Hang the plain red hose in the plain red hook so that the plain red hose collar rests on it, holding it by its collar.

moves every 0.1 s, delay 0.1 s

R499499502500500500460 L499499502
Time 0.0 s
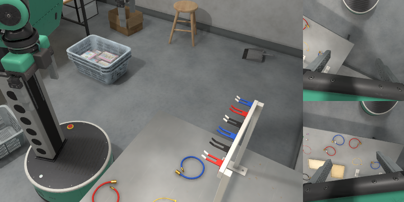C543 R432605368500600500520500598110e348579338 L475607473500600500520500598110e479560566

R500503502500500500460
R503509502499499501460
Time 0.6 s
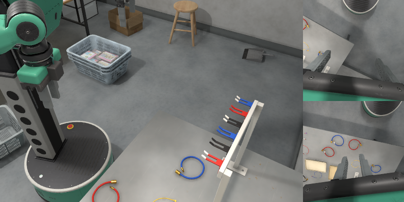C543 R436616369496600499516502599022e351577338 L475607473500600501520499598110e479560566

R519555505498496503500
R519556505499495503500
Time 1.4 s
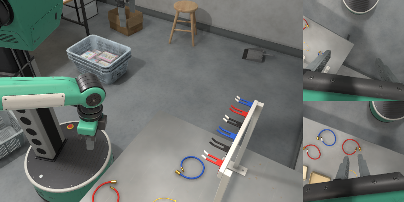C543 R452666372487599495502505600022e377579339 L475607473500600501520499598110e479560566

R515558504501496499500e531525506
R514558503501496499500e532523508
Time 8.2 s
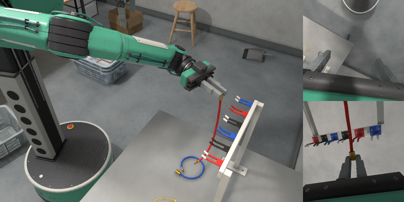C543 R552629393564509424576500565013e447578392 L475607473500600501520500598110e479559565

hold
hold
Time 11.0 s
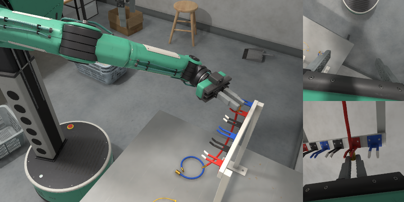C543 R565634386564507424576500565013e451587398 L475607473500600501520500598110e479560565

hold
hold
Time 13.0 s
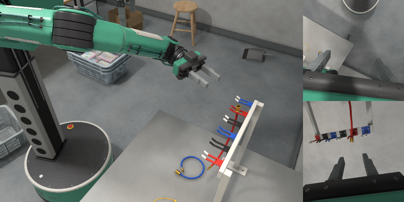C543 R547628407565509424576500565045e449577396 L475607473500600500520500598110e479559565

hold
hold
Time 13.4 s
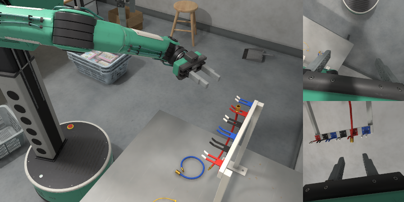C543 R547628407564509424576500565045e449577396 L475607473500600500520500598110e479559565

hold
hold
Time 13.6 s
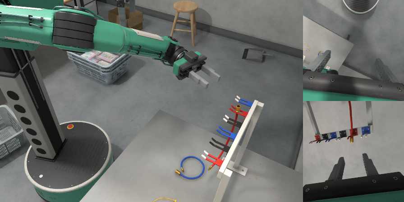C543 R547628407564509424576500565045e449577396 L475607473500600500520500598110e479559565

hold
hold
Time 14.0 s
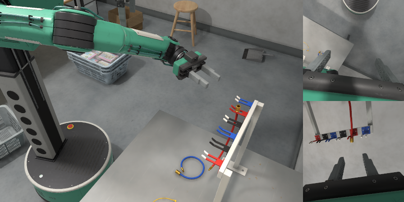C543 R547628407564509424576500565045e449577396 L475607473500600500520500598110e479559565

hold
hold
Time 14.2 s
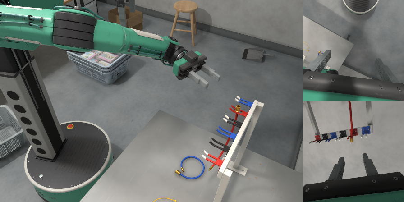C543 R547628407564509424576500565045e449577396 L475607473500600500520500598110e479559565

hold
hold
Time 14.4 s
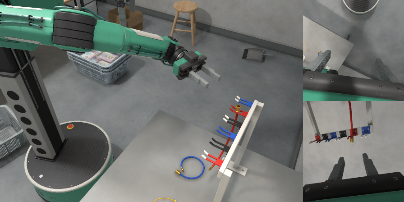C543 R547628407564509424576500565045e449577396 L475607473500600500520500598110e479559565

done
